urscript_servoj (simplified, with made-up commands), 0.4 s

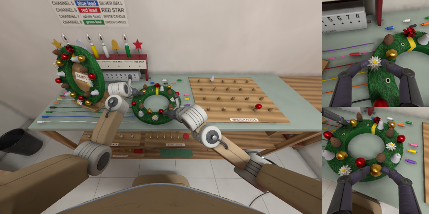R joints 26 10 -53 114 15 -85 115, 457 -56 80, 67 21 -71, 30 -95 -1, 24, tips 0 -19 145, 0 21 146. L joints 33 -9 -12 80 18 -66 79, 619 161 63, 70 -8 -71, -12 -99 0, 28, tips 0 21 145, 0 -23 146. Torso joints 477. Base. Head 0 50. Camera 100 0 541, 64 0 -77, 0 -100 0
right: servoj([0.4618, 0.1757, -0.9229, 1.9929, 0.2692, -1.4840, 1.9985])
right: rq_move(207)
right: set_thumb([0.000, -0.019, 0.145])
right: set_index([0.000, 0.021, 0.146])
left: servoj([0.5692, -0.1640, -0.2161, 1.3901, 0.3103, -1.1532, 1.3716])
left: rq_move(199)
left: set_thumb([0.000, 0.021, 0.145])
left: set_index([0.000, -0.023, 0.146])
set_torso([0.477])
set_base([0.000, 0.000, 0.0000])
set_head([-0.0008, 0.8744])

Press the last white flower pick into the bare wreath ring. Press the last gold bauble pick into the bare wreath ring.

right: servoj([0.4522, 0.1813, -0.9241, 1.9815, 0.2710, -1.4614, 1.9976])
right: rq_move(237)
right: set_thumb([0.000, -0.005, 0.140])
right: set_index([0.000, -0.002, 0.137])
left: rq_move(229)
left: set_thumb([0.000, -0.011, 0.129])
left: set_index([0.000, 0.024, 0.116])
